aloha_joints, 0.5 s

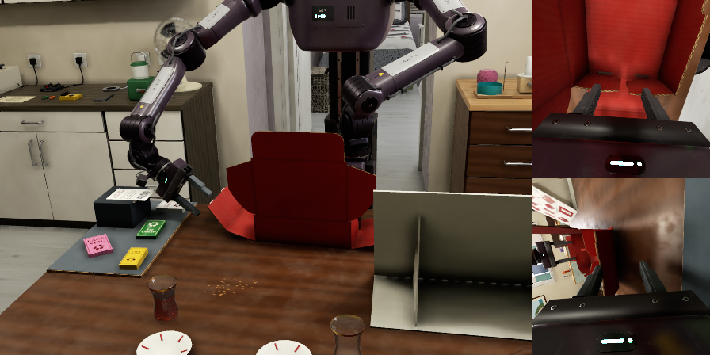R joints 46 42 -80 35 -58 55 79, 473 -297 67, 10 83 -55, 2 -56 -83, 60. L joints 65 27 -96 81 -68 -19 53, 451 114 86, 0 0 -100, -100 -4 0, 66. Torso joints 850. Base. Camera 1732 338 658, -88 -31 -35, -32 95 -5
[1.130, 0.476, -1.680, 1.405, -1.195, -0.329, 0.931, 0.60, 0.811, 0.739, -1.404, 0.610, -1.005, 0.965, 1.373, 0.54, 0.850, 0.000, 0.000, 0.000]

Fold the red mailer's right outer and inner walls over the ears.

[1.120, 0.474, -1.688, 1.399, -1.175, -0.342, 0.924, 0.54, 0.814, 0.737, -1.408, 0.607, -1.006, 0.967, 1.374, 0.54, 0.849, 0.000, 0.000, 0.000]
